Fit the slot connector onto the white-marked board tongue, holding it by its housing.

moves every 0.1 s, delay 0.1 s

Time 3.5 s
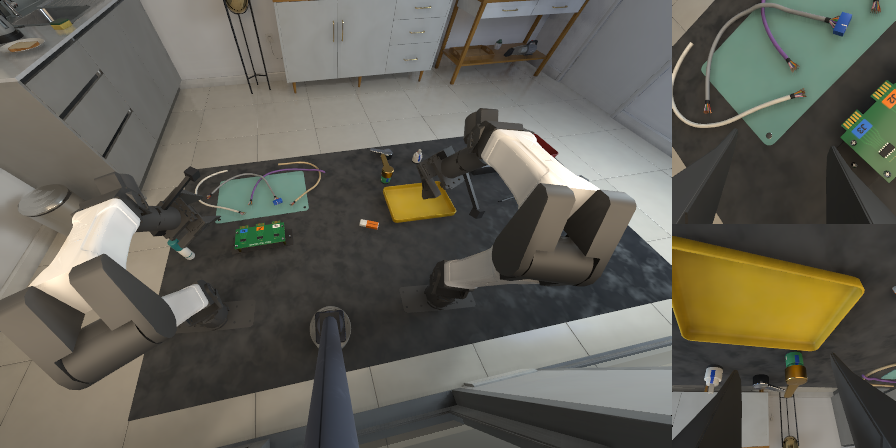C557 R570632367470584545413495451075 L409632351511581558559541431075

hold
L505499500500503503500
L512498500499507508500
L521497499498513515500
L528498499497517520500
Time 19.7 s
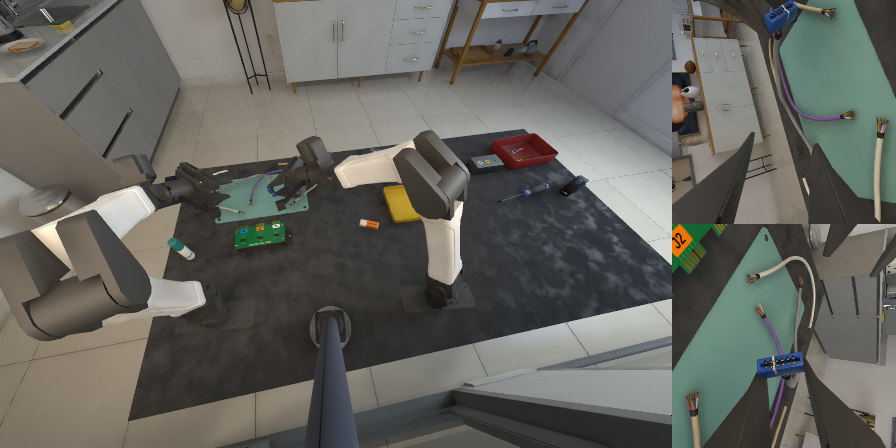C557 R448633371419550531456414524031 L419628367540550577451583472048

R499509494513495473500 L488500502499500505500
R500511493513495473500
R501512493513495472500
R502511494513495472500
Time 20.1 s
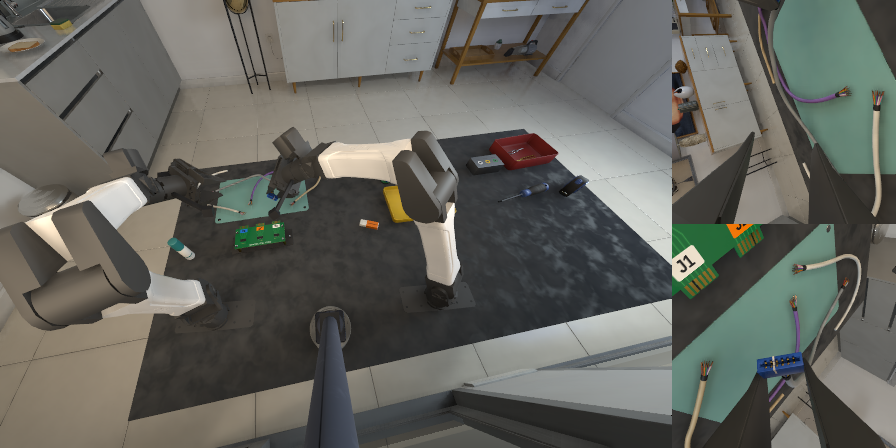C557 R448636369438570536427432507031 L414628367537553577446579471048

R502512494513495473500
R503513493512495473500
R504514493512495472500
R504513494512495473500
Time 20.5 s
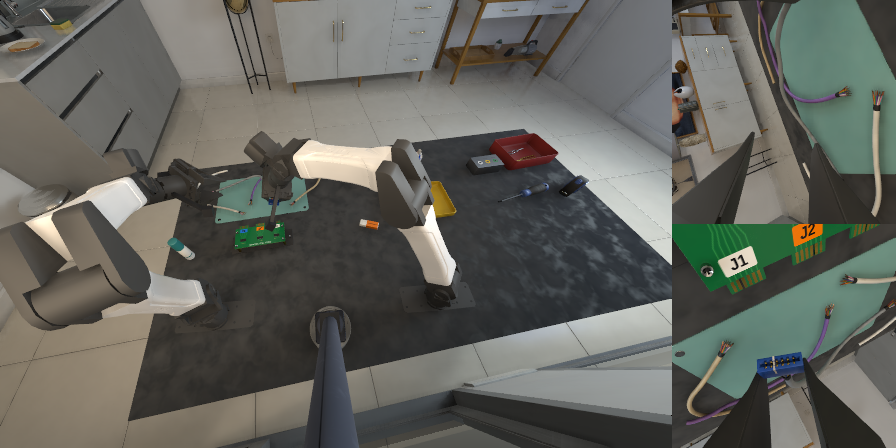C557 R448641367463581546408462492031 L414628367537553577446579471048

R504512495512495475500
R503511495510496479500
R503509496508497483500
R503506497505498489500
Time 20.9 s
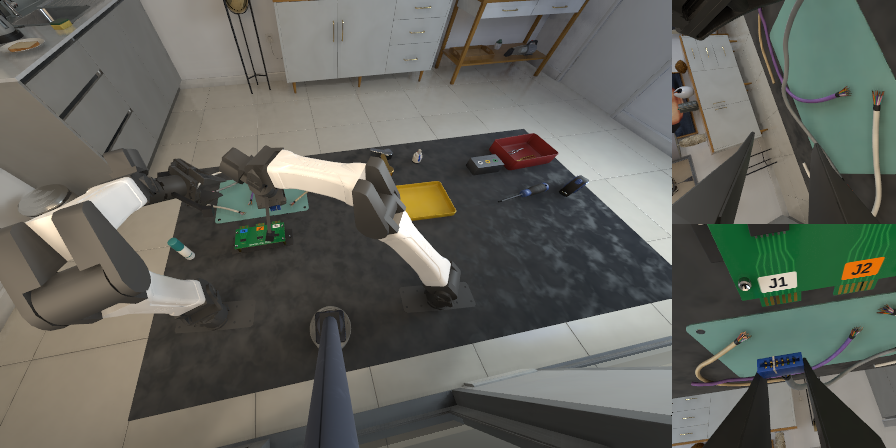C557 R449645364486581556402495483031 L414628367537553577446579471048

hold
hold
R501501501
hold
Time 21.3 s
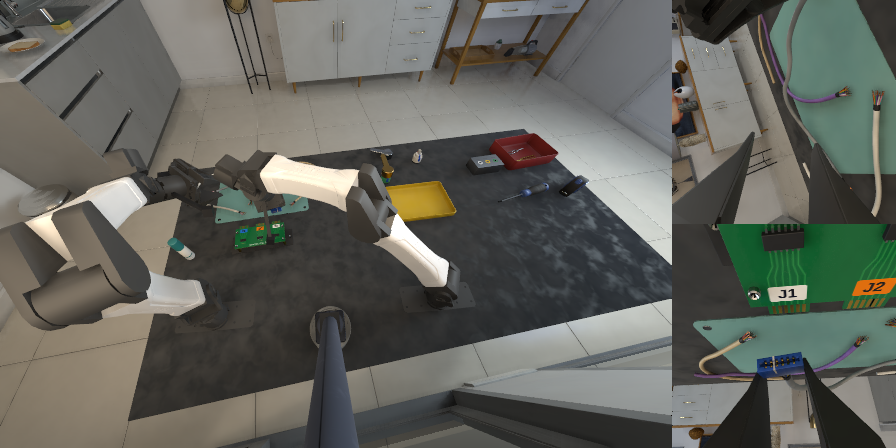C557 R450646364489581558402499482031 L414628367537553577446579471048

hold
hold
R498510500499503501500
R496519498497506503500
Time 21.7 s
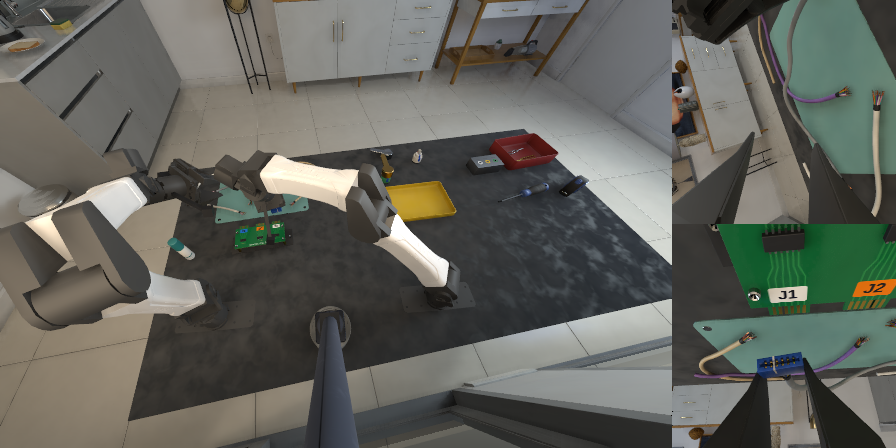C557 R449647364489581557401499483031 L414628367537553577446579471048

R496520497497507505500
R497515495497506506500
R499510495
R499504495
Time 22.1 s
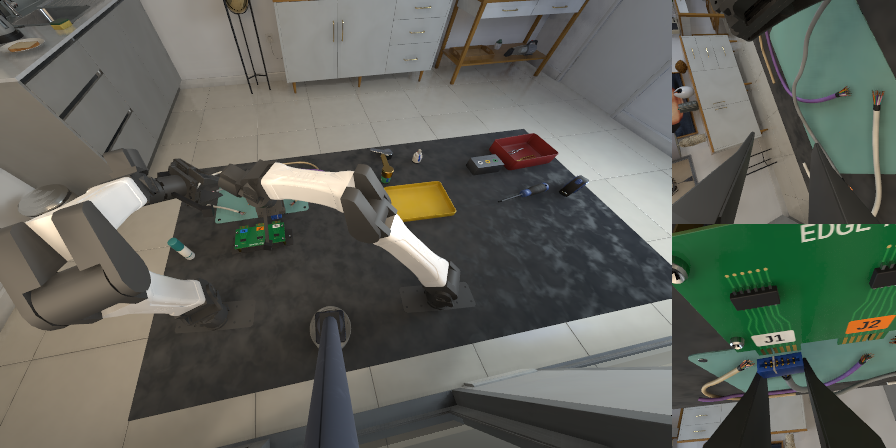C557 R448653362488583555401493490031 L414628367537553577446579471048

hold
hold
hold
hold
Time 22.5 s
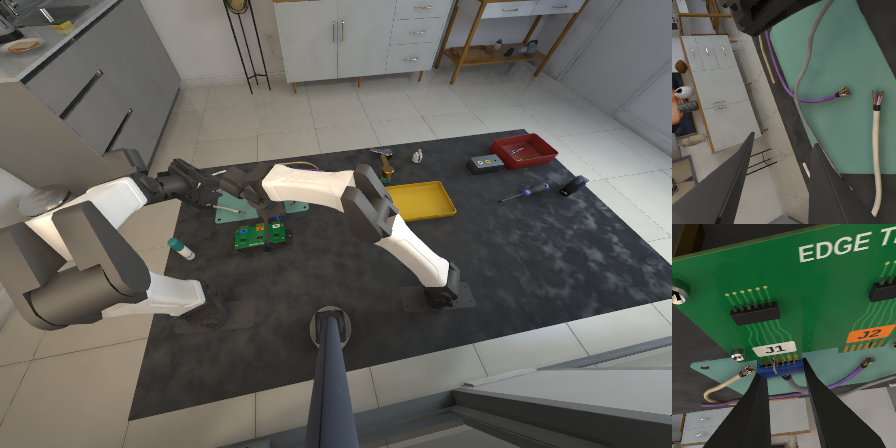C557 R448654361488583555401492491031 L414628367537553577446579471048

hold
R498498498501501501500
R498497496501501502500
R498497497
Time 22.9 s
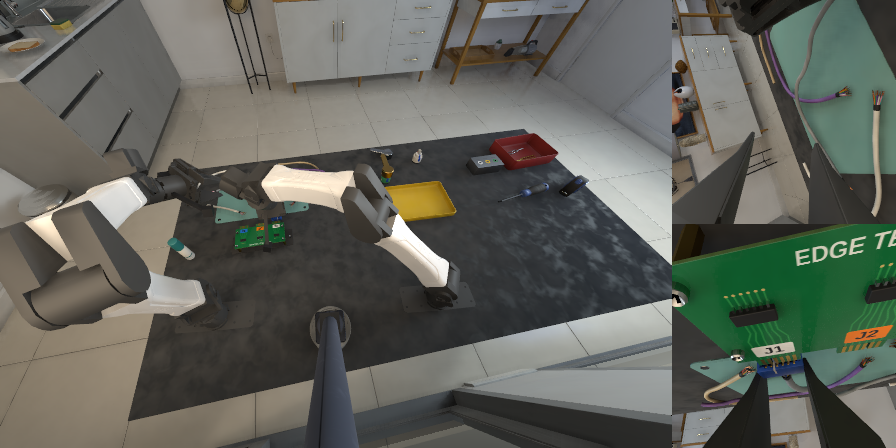C557 R448654361488583555401492491031 L414628367537553577446579471048

R500498497
R500500493499499500500
R501502489497499499500
R501503489496499499500
